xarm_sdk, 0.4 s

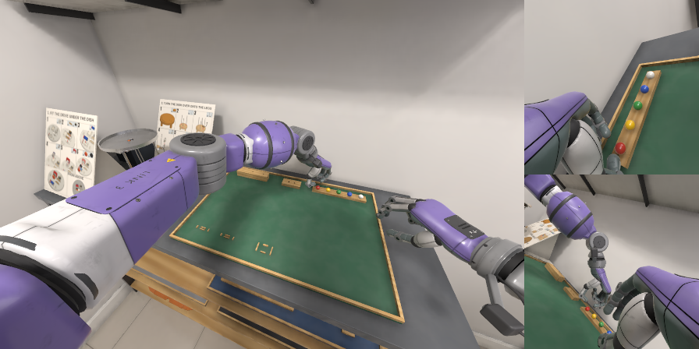R 535 -108 113, 44 43 -79, 57 55 62, 26, tips 15 26 124, 24 67 125, 6 68 125, -10 40 66. L 719 74 29, 0 0 -100, -83 56 0, 15, tips 17 -25 106, 17 -67 108, 6 -44 74, -10 -41 66. Base. Head 26 36. Camera 179 38 432, 73 35 -58, 43 -90 0
right.set_servo_cartesian([535.4, -108.4, 113.1, 141.8, -0.1, 134.0])
right.set_gripper_position(228)
right.move_thumb(14.8, 26.4, 124.4)
right.move_index(23.6, 66.6, 124.9)
right.move_middle(5.9, 67.6, 124.7)
right.move_ring(-9.8, 40.4, 65.9)
left.set_servo_cartesian([719.1, 74.4, 29.1, 179.9, 0.0, -123.9])
left.set_gripper_position(129)
left.move_thumb(16.8, -25.5, 106.4)
left.move_index(17.3, -66.5, 107.6)
left.move_middle(6.0, -43.6, 74.2)
left.move_ring(-9.9, -40.5, 66.1)
base.move(0.0, 0.0, 0.0)
head.move(25.7, 35.5)

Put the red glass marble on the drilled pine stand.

right.set_gripper_position(226)
right.move_thumb(15.2, 26.3, 123.9)
right.move_index(23.6, 66.8, 125.0)
right.move_middle(5.9, 67.8, 124.8)
right.move_ring(-9.8, 40.3, 66.6)
left.set_servo_cartesian([716.6, 69.9, 8.8, 179.9, 0.0, -123.9])
left.set_gripper_position(116)
left.move_thumb(17.3, -27.5, 105.8)
left.move_index(17.5, -66.8, 107.5)
left.move_middle(6.0, -43.6, 75.0)
left.move_ring(-9.9, -39.5, 66.1)
base.move(0.1, 0.2, 0.0)
head.move(25.5, 35.5)
